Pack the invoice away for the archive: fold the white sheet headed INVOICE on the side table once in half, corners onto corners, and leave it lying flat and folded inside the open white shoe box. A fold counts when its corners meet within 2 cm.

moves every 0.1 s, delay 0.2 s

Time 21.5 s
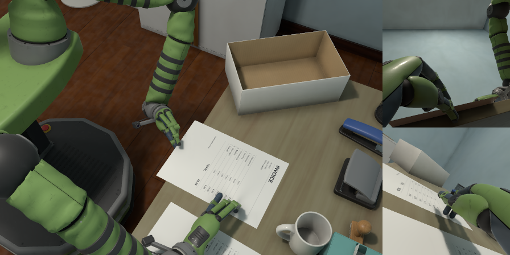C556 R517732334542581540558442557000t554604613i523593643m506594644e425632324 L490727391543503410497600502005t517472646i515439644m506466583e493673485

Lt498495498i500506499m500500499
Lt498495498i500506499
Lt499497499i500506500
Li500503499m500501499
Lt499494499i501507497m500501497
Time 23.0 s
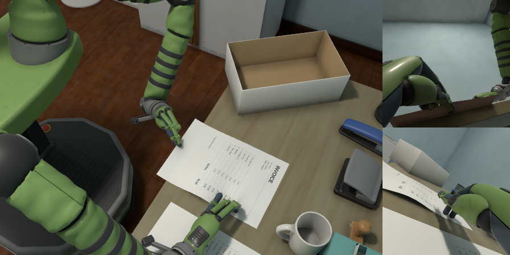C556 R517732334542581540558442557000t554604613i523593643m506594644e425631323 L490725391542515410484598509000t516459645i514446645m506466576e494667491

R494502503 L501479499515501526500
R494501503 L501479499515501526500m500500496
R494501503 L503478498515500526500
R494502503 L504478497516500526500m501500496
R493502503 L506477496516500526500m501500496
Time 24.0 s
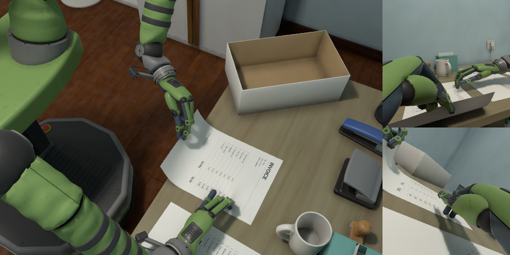C556 R513732337542581540558442557000t554604613i523593643m506594644e424628323 L493710389499576435422541548000t516459645i514446645m507466572e484603494

R494502503 L519482489516500527500
R494502503 L521484487516500526500
L525486485516500526500m501499497
R495502502 L528488483516500526500
L534491481516500526500
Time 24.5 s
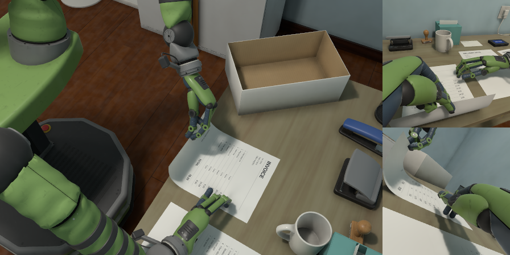C556 R511732338542581540558442557000t554604613i523593643m506594644e424627323 L500703384465582456415492552000t517458645i514446645m507466570e476588486

L539493477515500524500m500499497
R497498500 L543499474512500520500
R496492499 L545504473509500514500
R490486489 L544510474506500508500m500499498
R482481474 L541514476503500504500
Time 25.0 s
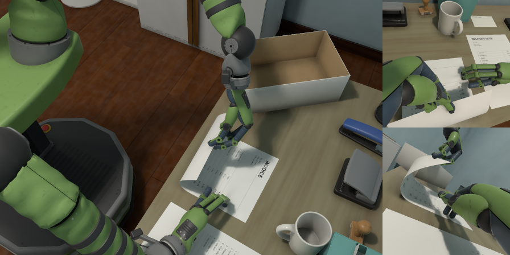C556 R510731338542582540559442557000t554604613i523592644m506593644e424625323 L518701374437572473425452546000t517458645i514446645m507466569e484599467

R476473471499499501500 L537518478502500502500
R476460483498497502500 L532519481
R481455497497496503500 L528520483
R485459503497496503500 L525519486
R491473504 L521517488
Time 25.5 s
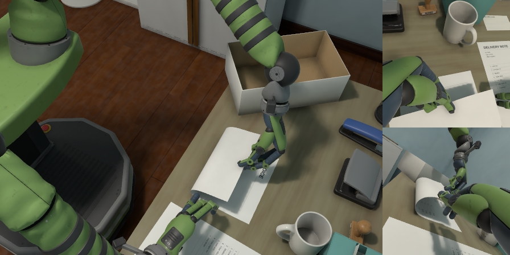C556 R501717330539583539558445560000t554604613i523592644m506592644e417611321 L534708363433570476428447544000t517458645i514446645m506465569e490619451

R495487503 L515512492
L508507495
hold
R499498500
L499499500
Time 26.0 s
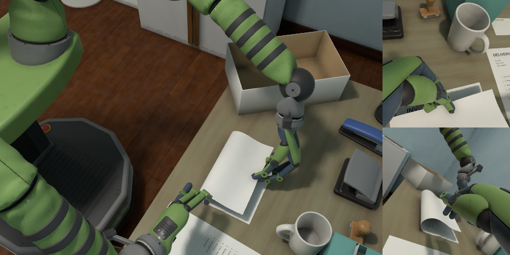C556 R499711331537585538558447562000t554604613i523592644m506592644e415605323 L541714359433570475428447544000t517458645i514446645m506465569e491630444

hold
hold
hold
R503499506 L502499499
R508499514 L505499498
R516498527500499500500 L504499498
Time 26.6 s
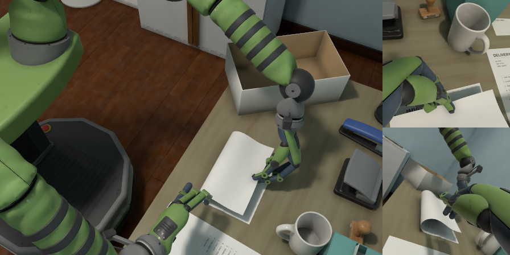C556 R499710331537585539558447562000t554604613i523592644m506592644e415604323 L541714359434571475427447544000t517458645i514446645m506465569e491630444

R523497537500498500500e514505521 L502499499
R529496546500498500500
R531497549500498500500
R529501548
R526507545500499500500
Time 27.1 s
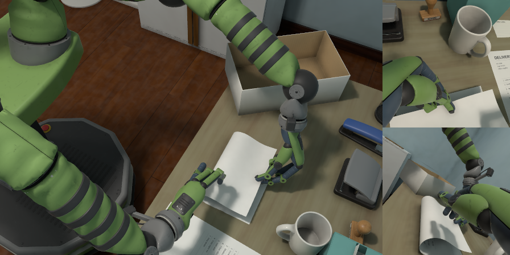C556 R510710348535585540556447563000t554604613i523592644m506592644e421606332 L543714359434571475427447544000t517458645i514446645m506465569e491633443

R519516540
R512524533
R502529523
R494530515500500499500
R490528508 L498499500
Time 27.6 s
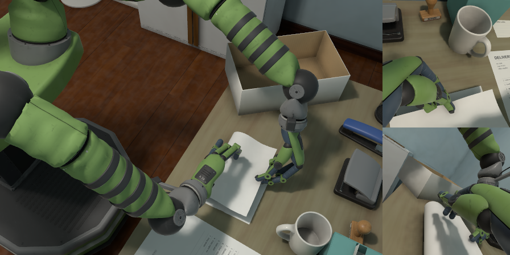C556 R519718365534585540556447564000t554604613i523592644m506592644e427614340 L543714359434571475427447544000t517458645i514446645m506465569e491633443

R489525506
R490520505
R490517504
R492511503
R495507502
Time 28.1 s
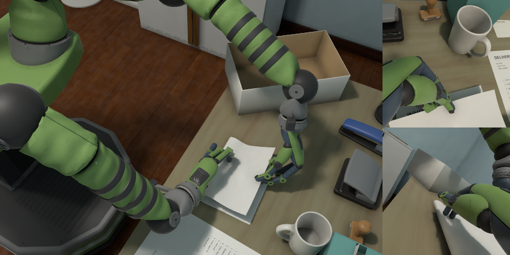C556 R515730369535585540556447564000t554604613i523592644m506592644e429620339 L543714359434571475427447544000t517458645i514446645m506465569e491632443

R497503501 Lm501499498
hold
hold
hold
hold
hold
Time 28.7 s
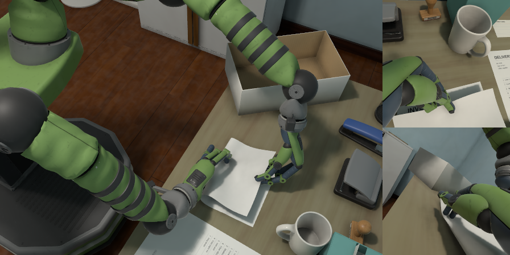C556 R514731369536584540556446563000t554604613i523592644m506593643e429621338 L543714359434571475427447544000t517458645i514446645m507465568e491632443

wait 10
Lm500499498
Lt499495500i502510496m500499500
Lt498507502i501502498m500501505
Lt498518502i500495499m500503507
Lt498521501i500493499m500501509
Lt498517500m500499507
Lt498508500m500498506
Lm500498504
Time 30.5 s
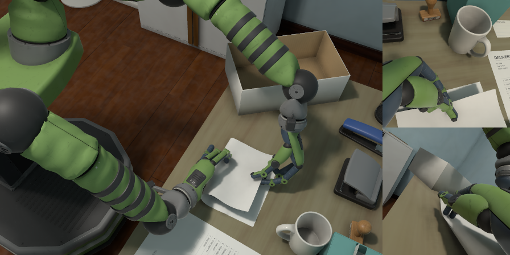C556 R514731369536584540556446563000t554604613i523592644m506593643e429621338 L543714358434571475427447544007t516476647i515439644m506468577e491632443

Lt499502500m500499502
L502498499i500501500m500499502
L505497498
L509491500499499497500
L512483504497499493500
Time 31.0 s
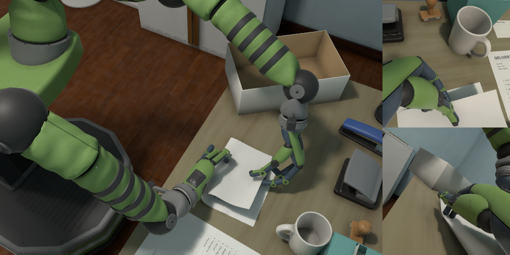C556 R514731369536584540556446563000t554604613i523592644m506593643e429621338 L544714358434571475427447544010t516478647i515439644m506468579e490634441

R498501501 L509477512496498489500
L501477518496498486500
L494479523496498485500
L489482525496498484500
L484488529496499481500t499501499m500499503
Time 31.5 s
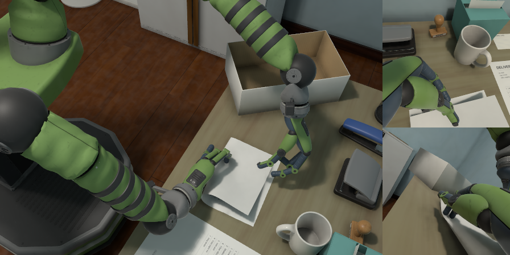C556 R514731369536584541555446563000t554604613i523592644m506593643e429621338 L547706363447579469419463545010t516478647i515439644m506468579e490618453

L478494531497500477500
L472501535498500474500
L468505536498501472500m500499502
L467513535498501473500t499503499m500499502
L469521531498501475500
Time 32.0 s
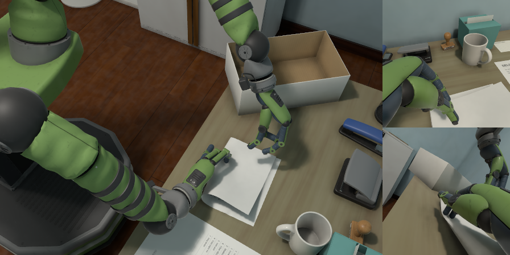C556 R514731369536584541555446563000t554604613i523592644m506593643e429621338 L540705378480591464411498545008t516476647i515439644m506467580e481594468

L477528522499500481500
L486531513499500487500m500499502e506510482
L493529505500500493500e510516484
L496524502
L498517500
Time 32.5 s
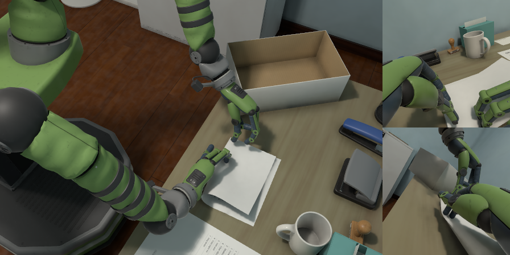C556 R514731369536584540555446563000t554604613i523592644m506593643e429621338 L532717388506592462414524546007t516476647i515439644m506467581e479592463

R498500500 L499511500
R497500498 L499505500
R496500495
R492500488 L499501500t498504499m500500501
R488500480e497498494 Lt497505499
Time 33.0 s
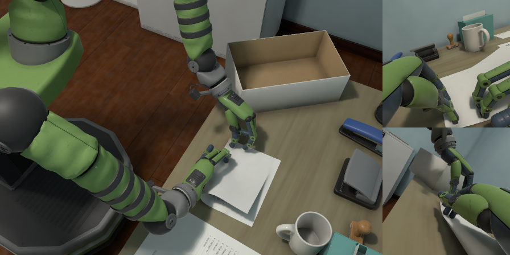C556 R513731369535584540555446564000t554604613i523593644m506594644e429620338 L532722388506592462414525545007t517475647i515439644m506467581e481596462

R485500474 Lt496506500m501500500
R484500472 Lt496507500
R484500471 Lt496507500
R483500470
R483500470 Lt495506499
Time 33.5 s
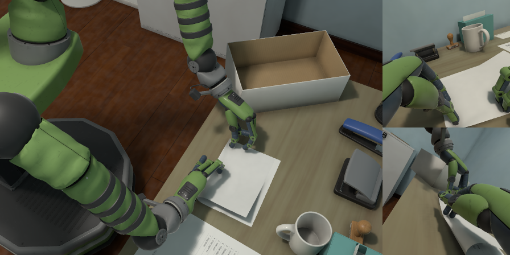C556 R507731358535584540555446564000t554604613i523593644m506594644e427619333 L532722388506592462414525545009t517477647i515439644m507467581e481596462

R483499470
R484499471
R485500472 Lt494506499
R487500479
R491500485
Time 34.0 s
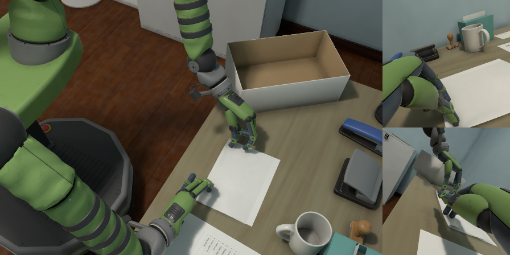C556 R500731345535584540555446564000t554604613i523593644m506594644e423618326 L532722388506592462414525545010t516479647i515439644m507468581e481596462

R494500491
Lt494505499
hold
Lt493506499
hold
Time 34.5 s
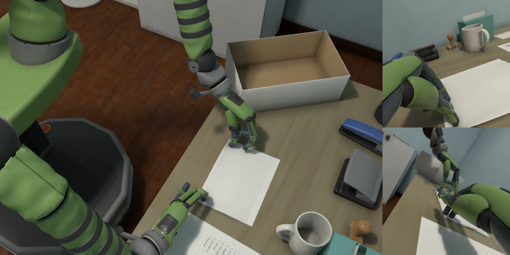C556 R497731341535584540555446564000t554604613i523593644m506595644e422619324 L532722388506592462414525545011t516479647i515439644m507468581e481596462

Lt493507499i500499500
R499497500 L499498501t493513498i500494500
R500492500 L499494501t493514498
R505485499 L496484501500500499500t493513498
R512479500500501500500 L492472501499500497500t495510499
R525481499500502500500 L476470501496499491500t499502500
R539488499500503499500 L456477503493499483500t501500500m501497501
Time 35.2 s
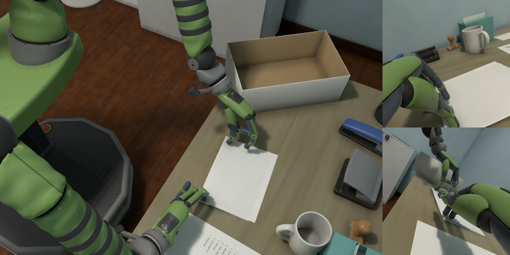C556 R499727341535585540556447564000t554604613i523592644m506592644e421616325 L531717388507592462415526545020t514486646i515433644m506470581e479592463

R548494498501504499500 L440487504491499477500t500499500e500501494
R550497497501504499500 L435492506491498475500t499500500e515521501
R541502498501504499500 L434495506490498474500t499501499m500498501e530543505
R529510499500503499500 L436496505490498474500m500498501e538563505
R516516499 L442501503490498475500e539579494
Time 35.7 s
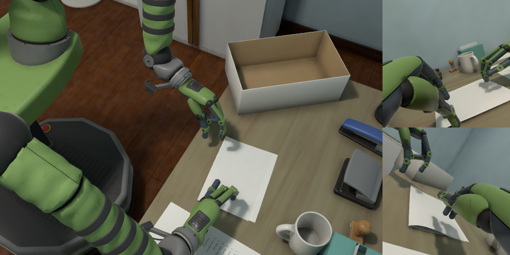C556 R519724339537584539559446560000t554604613i523592644m506592644e426624328 L508709389537579450428558538018t516484647i515433644m507468581e480594463

R507516499 L451509500489499477500e533587480
R501513500 L459517497489500479500e530600493
R499509501 L469523496490500481500m500499501e524613522
R499505501e501507500 L479524497491499483500t499504498e515613544
R499503501e502506501 L486524498491499483500e503601543
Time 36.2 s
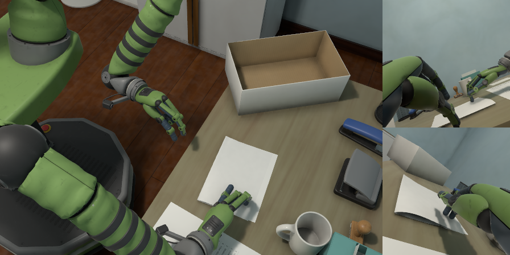C556 R524731339538584538560446559000t554604613i523592644m506592644e428633328 L488712389561552441453584526016t517482647i515433644m506467581e495635462

R496503502 L491526497491500483500e494585531
R492502504 L495529497491501482500e489572520
R483502508500501500500 L498526498492501485500e488555512
R474502513 L499518499494501489500m499499501e491536507
R466501516499501501500 L499509500497500494500e495518502
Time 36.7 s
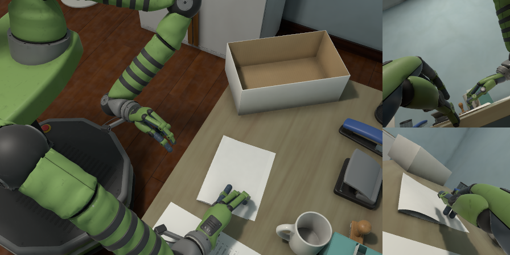C556 R522731340540583538559445559000t554604613i523593643m506594643e428631328 L485723388572526436477596513015t517480647i515433644m506467582e494673475

R462501518499501501500 Le498507501
R460501519
R460502519500501501500
R461502519500501501500
R463501518500501501500
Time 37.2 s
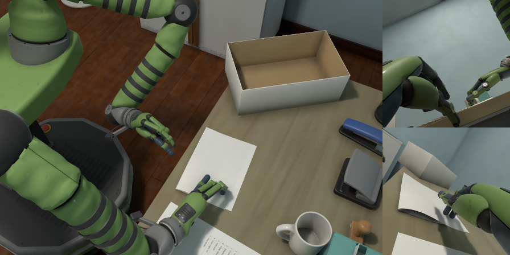C556 R506731348541583537560445557000t554604613i523593643m506594644e424619328 L485725388573520435482598510015t517480647i515433644m505467582e492678476

R470501514
R478501510
R487501506499500501500 Lt498506499
hold
Lm501500500
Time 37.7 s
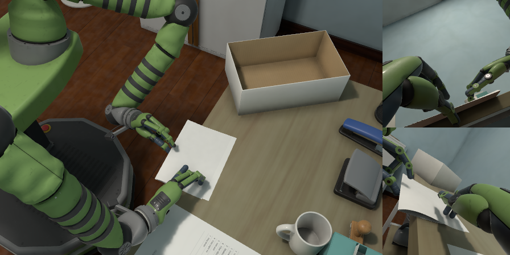C556 R494731354541583537561445556000t554604613i523593643m506594644e421613327 L485725388573520435482598510015t517480647i515433644m505467582e492678476

R498501500500500501500
hold
Lt499499499i500501500
Lt499495499i500505500
Lt499495499
Lt499495499i500505500
Lt499495499i500505500
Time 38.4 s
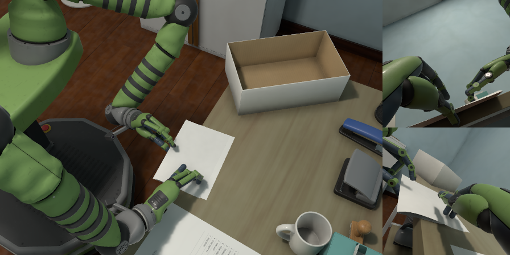C556 R494731355541583537562445556000t554604613i523593643m506594644e421613327 L485725388573520435482598510011t516477647i515436644m506466582e492678476

Lt499495499i500505500
Lt498495500i500505500m500500499
Lt498495499i500505500
Lt499495499i500505500
Li500505500
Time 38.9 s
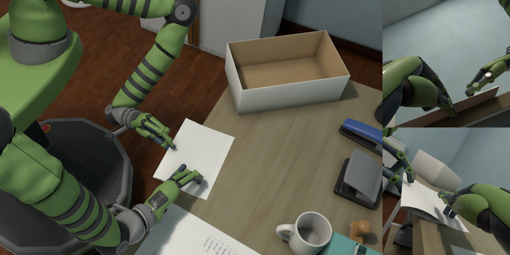C556 R494731355541583537562445556000t554604613i523593643m506594644e421613327 L485725388573520435482598510000t516469646i515443644m506466582e492678476

Lt499495500i500506500
Lt499495499i500506499
Li500506499
Li500507499
Lt499498500i501504499
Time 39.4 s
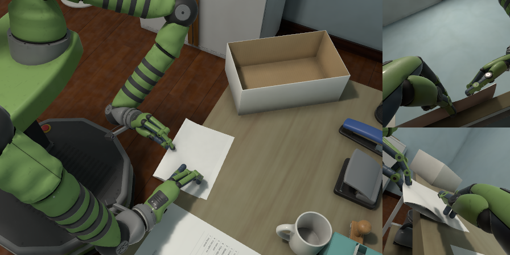C556 R494731355541583537562445556000t554604613i523593643m506594644e421613327 L485725388573520435482598510000t516465646i515449644m506465581e492678476

Lt499493499i501508496m500501498
Lt499488499i501512495m500500496
Li501512495
Lm500500496
Lm500500496
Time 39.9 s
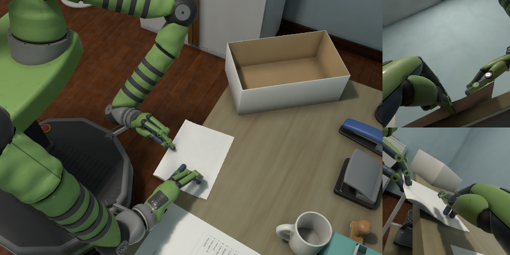C556 R494731355541583537562445556000t554604613i523593643m506594644e421613327 L485725388573520435482598510000t516464646i514450645m506465580e492678476

hold
Lm500500496
hold
R499499500
R499494500 Lm500500496
R498485498e497487505 L501496500501500502500
R497474493 L503491500502499505500e501494513
R493468481 L508480499505498512500m500500496e502485531
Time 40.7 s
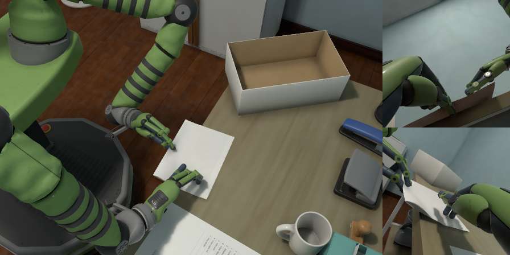C556 R493729354541584537562445556000t554604613i523592644m506592644e421611327 L485725388573521435481598510000t516464646i514450645m506464577e493677476

R488469466 L514468499509498518500e502472543
R485471455 L520456497511500522500e505447543
R484473452 L525450495513503523500m500500496e504424537
R485474455 L527447493513505523500
R486477459 L528448493512506522500
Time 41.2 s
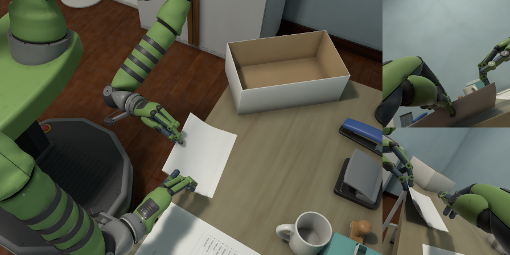C556 R488716339541584536562445556000t554604613i523592644m506592644e413601323 L492712386564549441455586523000t516464646i514450645m506464576e495659492

R488480466 L528449494511507521500
R491486475 L529451496511508519500m500500496
R494489483 L530451498512509518500e461401518
R496493490 L531451500512510517500e456412514
L531451504512511517500e452420507
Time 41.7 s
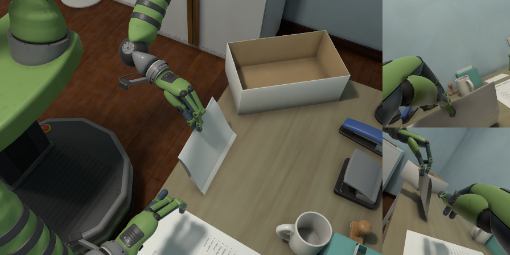C556 R484708325541584537562445556000t554604613i523592644m506592644e406597318 L505691384537577448435561545000t516464646i514449645m506464575e485612504

R498499498 L532451507512513516500m500500496e452429498
L533452512511514514500e455438488
L534453515511516513500
L535454520510517511500m501500496
L539455524510518510500
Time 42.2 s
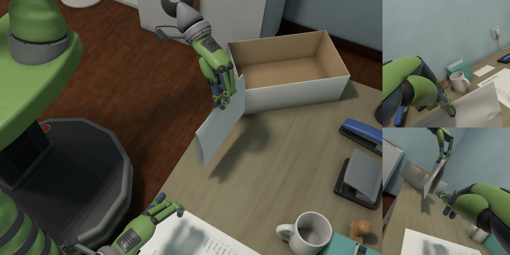C556 R483707323541584537562445556000t554604613i523592644m506592644e406596318 L519670388508592461435534568000t516464646i514449645m506464574e464579502

L542461531510518509500
L546470537510518508500m500500496
L548480542508518506500
L549490544506517504500
L549497545505515503500
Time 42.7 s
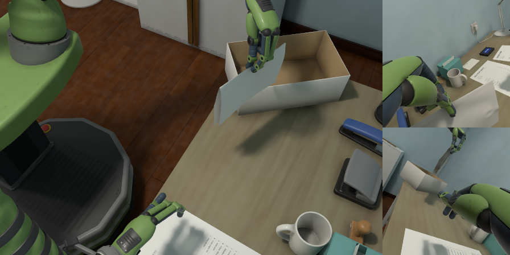C556 R483707323541584537562445556000t554604613i523592644m506592644e406596318 L539653403486596476455515588000t516464646i514449645m506464573e465577493

L548502545504514502500
L546504543503513501500m500500496
L539504538502511501500
L533502531502510500500
R499499500 L527501526502508500500
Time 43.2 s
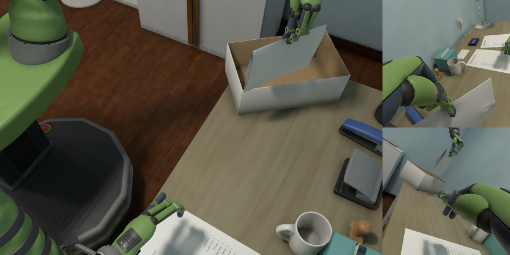C556 R483707323541584537562445556000t554604613i523592644m506592644e406596318 L562654423479597486475509597000t516464646i514449645m506465572e482597489

L521501521501506500500m500500496
L514501515501504500500
L506500508
L501499502501501500500m501499496
L498499500
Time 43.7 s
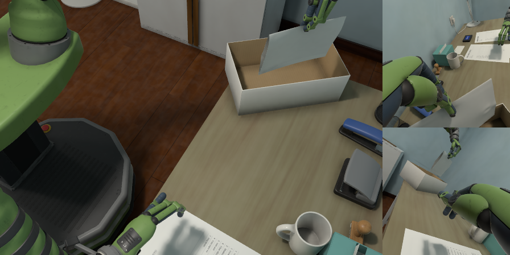C556 R483707323541584537562445556000t554604613i523592644m506592644e406596318 L572655432478597489484508598000t516464646i514449645m506465570e491614479

hold
hold
hold
hold
L497499500
